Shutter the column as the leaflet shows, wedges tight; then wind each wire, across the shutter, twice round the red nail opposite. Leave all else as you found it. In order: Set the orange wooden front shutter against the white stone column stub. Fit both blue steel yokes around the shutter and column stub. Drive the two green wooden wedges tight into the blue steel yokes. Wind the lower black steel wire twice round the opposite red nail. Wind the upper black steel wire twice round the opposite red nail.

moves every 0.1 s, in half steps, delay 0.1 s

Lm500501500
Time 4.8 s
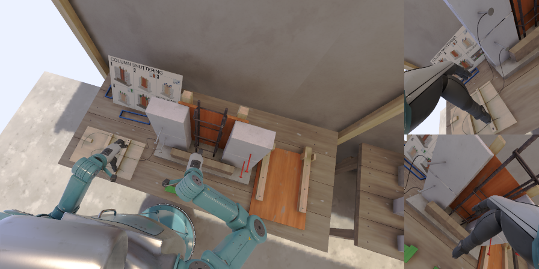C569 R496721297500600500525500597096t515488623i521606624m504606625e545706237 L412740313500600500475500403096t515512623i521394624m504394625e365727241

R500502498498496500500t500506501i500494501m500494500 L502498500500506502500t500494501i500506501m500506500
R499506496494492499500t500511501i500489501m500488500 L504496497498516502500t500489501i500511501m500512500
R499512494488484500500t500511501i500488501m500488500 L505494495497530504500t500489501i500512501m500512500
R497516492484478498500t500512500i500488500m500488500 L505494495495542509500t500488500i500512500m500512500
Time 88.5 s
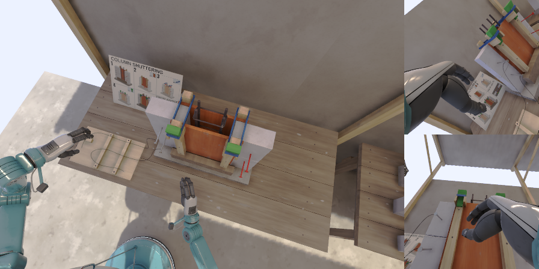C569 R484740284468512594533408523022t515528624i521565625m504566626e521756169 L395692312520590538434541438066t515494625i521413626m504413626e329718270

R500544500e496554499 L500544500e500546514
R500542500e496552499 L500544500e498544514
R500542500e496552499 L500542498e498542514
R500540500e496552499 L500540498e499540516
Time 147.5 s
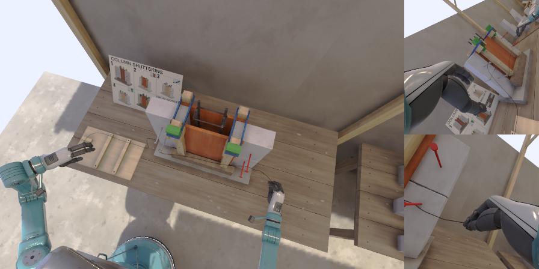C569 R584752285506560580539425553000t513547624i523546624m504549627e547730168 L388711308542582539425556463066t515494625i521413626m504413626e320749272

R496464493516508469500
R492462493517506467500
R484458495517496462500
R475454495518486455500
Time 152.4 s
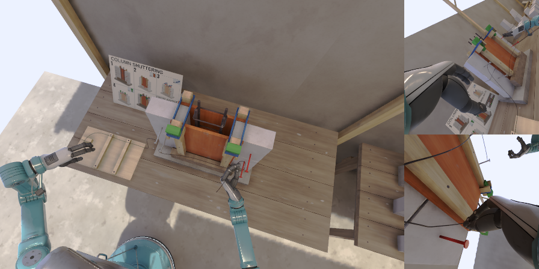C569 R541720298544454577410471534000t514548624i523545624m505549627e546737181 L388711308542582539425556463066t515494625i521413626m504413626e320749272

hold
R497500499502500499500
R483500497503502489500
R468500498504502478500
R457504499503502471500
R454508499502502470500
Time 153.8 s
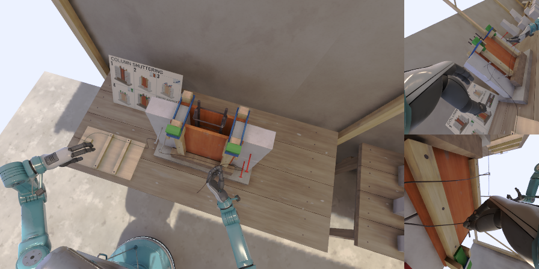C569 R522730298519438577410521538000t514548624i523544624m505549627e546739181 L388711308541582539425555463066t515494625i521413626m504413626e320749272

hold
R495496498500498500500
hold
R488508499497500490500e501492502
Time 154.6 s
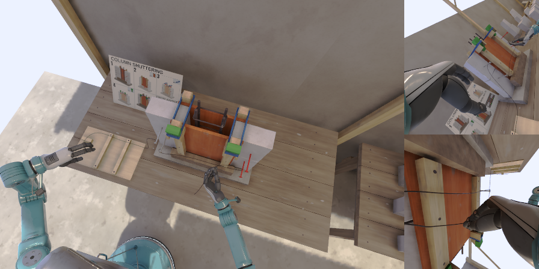C569 R517740298505439579420545540000t514548624i523544624m505549627e546739180 L388711308542582539425555463066t515494625i521413626m504413626e320749272

R481564498491502455500
R487566497489502456500
R494566496488504454500
R499566494488504454500
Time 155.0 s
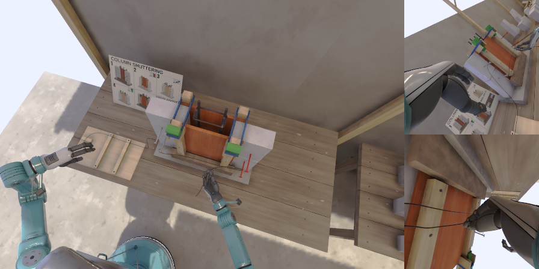C569 R514753298488445583440570538000t514548624i523544624m505549627e546739180 L388711308542582539425555463066t515494625i521413626m504413626e320749272

R504566495487504453500
R511566495485504454500
R516564492485504454500
R523562488487502453500
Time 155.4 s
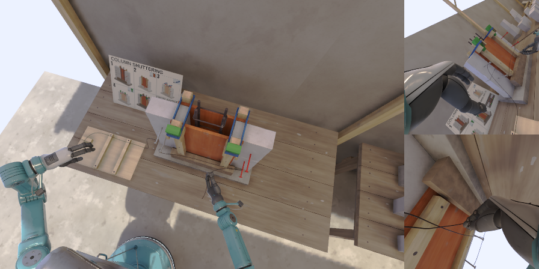C569 R516767297475459588469589532000t514548624i523544624m505549627e546738180 L388711308542582539425556463066t515494625i521413626m504413626e320749272

R529560487486502451500
R526548489489502461500
R512526494492502479500
hold
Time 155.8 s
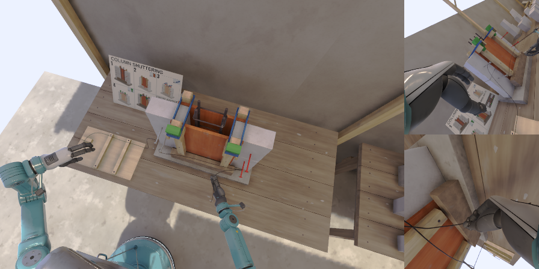C569 R521775295466473590494596527000t514548624i523544624m505549627e546735180 L388711308542582539425556463066t515494625i521413626m504413626e320749272

hold
hold
R520530490494500479500
R542550481489500456500
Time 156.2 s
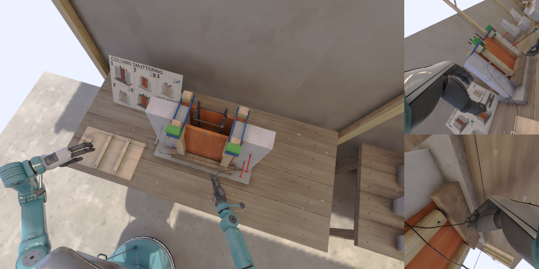C569 R522777294465477591500597525000t514548624i523544624m505549627e547734180 L388711308542582539425556463066t515494625i521413626m504413626e320749272

R557552475488502446500
R561548474489504443500
R567540473490504440500e502492486
R572528474487506439500e502488486
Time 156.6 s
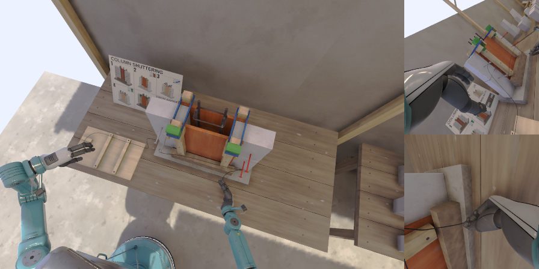C569 R534787290461499592540590518000t514548624i523544624m505549627e547731179 L388711308542582539425556463066t515494625i521413626m504413626e320749272

R570516475484508438500
R567506477485510436500
R568500479485512436500
R569496481488512437500
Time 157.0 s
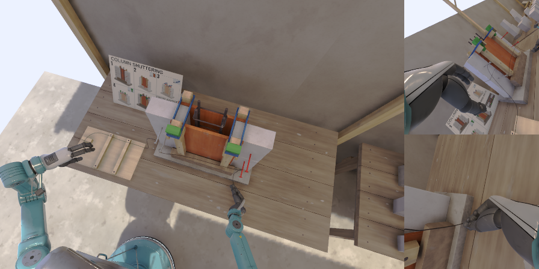C569 R549790285473525593577563506000t514548624i523544624m505549627e547728177 L388711308542582539425556463066t515494625i521413626m504413626e320749272

R571488489492510437500
R573482494498506438500
R574474496501502441500
R572468497505496444500
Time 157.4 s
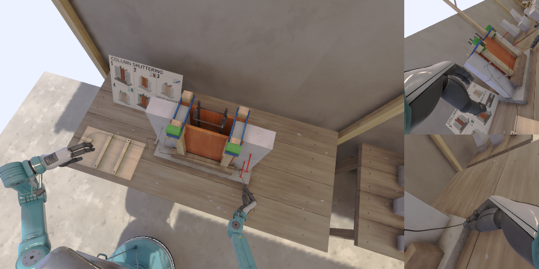C569 R565787283490536593597523501000t514548624i523544624m505549627e547729177 L388711308542582539425556463066t515494625i521413626m504413626e320749272

R568460497505490448500
R564452499504484451500
R559444501500482451500
R553438502498480452500
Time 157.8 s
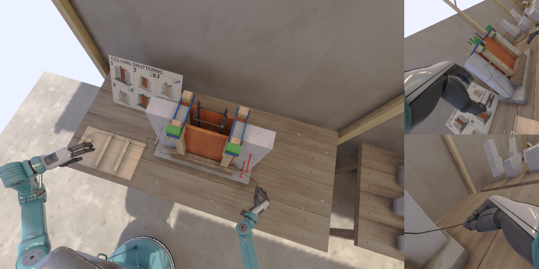C569 R578777283494537593598485512000t514548624i523544624m505549627e547729175 L388711308542582539425556463066t515494625i521413626m504413626e320749272

R546432501496478453500
R536432500493478456500
R521454498495486473500
R510482497499494489500
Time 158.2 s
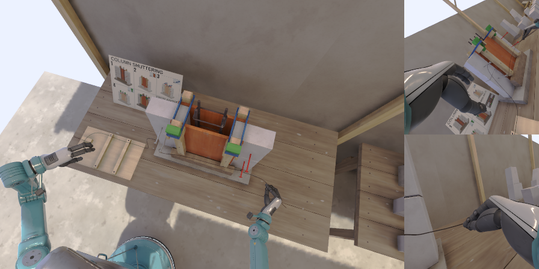C569 R585764283494543590587458526000t514548624i523544624m505549627e547728171 L388711308542582539425556463066t515494625i521413626m504413626e320749272

R504498498
hold
hold
R511484499503500489500
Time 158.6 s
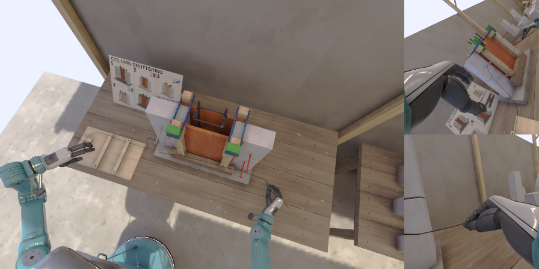C569 R585764283494543590586456527000t514548624i523544624m505549627e547728171 L388711308542582539425556463066t515494625i521413626m504413626e320749272

R520468499503498476500
R521462498505496470500
R519460497505494470500
R515458499503488476500
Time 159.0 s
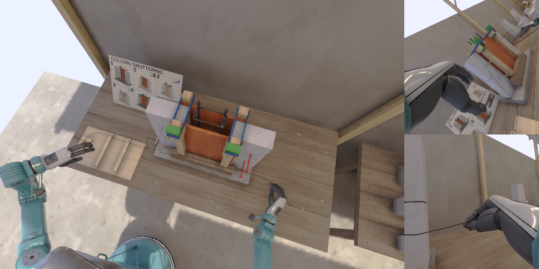C569 R588757284499541591574439528000t514548624i523544624m505549627e547728171 L388711308542582539425556463066t515494625i521413626m504413626e320749272

R513452498500484478500
R505452497495486478500
R501454497493490477500
R496452497488494477500
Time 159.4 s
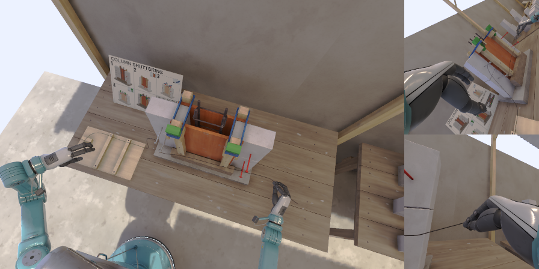C569 R589748284497544590559428537000t514548624i523544624m505549627e547726170 L388711308542582539425556463066t515494625i521413626m504413626e320749272

R495452498485496476500
R488452499484498477500
R487456500484500477500
R491470500488500486500
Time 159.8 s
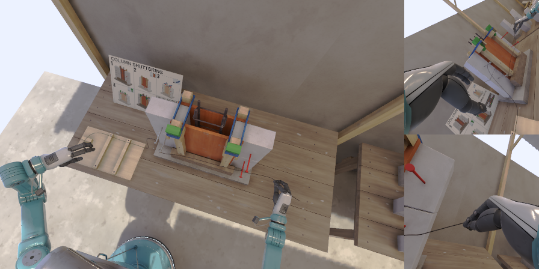C569 R586739284505554584545424547000t514548624i523544624m505549627e547725167 L388711308542582539425556463066t515494625i521413626m504413626e320749272

R497486499
R501494497
hold
hold
hold
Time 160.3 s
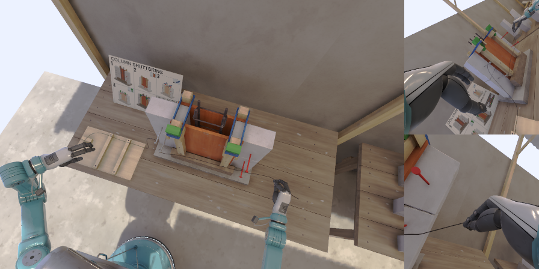C569 R586738284506556583542424549000t514548624i523544624m505549627e547724167 L388711308542582539425556463066t515494625i521413626m504413626e320749272

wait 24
R503504496502502499500t503518493m500491495
R502512495504502495500t503507497i498499499m499499497
R501518493504502495500t502490500i499510501m499511500
R501520493504502495500t502481501i499518502m499513500
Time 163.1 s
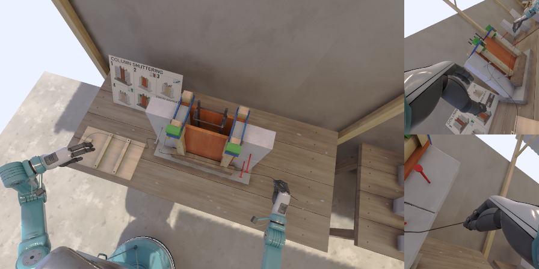C569 R586740283508554584541421546000t513549623i522547624m504552626e547725166 L388711308542582539425556463066t515494625i521413626m504413626e320749272

R500520496504502495500i499520501m500512500
R501520497504502495500t503481503i499521502m500509499
R501518497504502494500i498515500
R500514496504502495500t500497500i499512500
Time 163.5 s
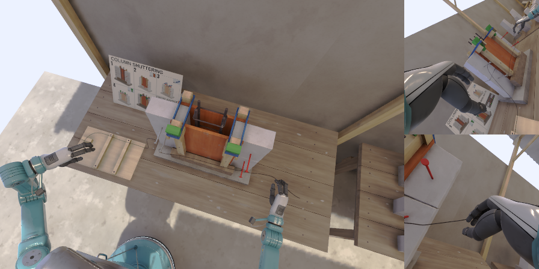C569 R586744283512551585538418544021t515529625i521564624m504566625e547726166 L388711308542582539425556463066t515494625i521413626m504413626e320749272

R500512496503500496500
R503510496503500496500i499508501
R503510496503502496500m501498499
R501508497i500506502
